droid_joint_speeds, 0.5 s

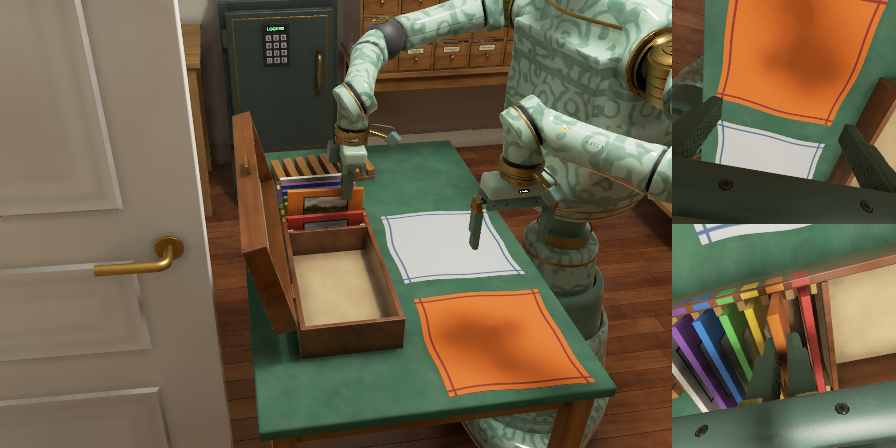R joints 80 18 -87 78 104 -102 104, 528 -75 944, 7 -2 -100, 20 98 0, 8. L joints 79 65 -77 127 121 -113 -3, 368 274 1018, -1 -1 -100, 98 -18 -1, 110. Torso joints 376. Base. Camera 965 1039 1657, -29 -78 -55, -94 35 0

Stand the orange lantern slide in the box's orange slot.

[-0.14, -0.09, 0.01, -0.26, -0.12, 0.13, -0.22, 1.00, 0.00, 0.00, 0.00, -0.01, 0.00, 0.00, 0.00, 0.00, 0.000, 0.000, 0.000, 0.000]
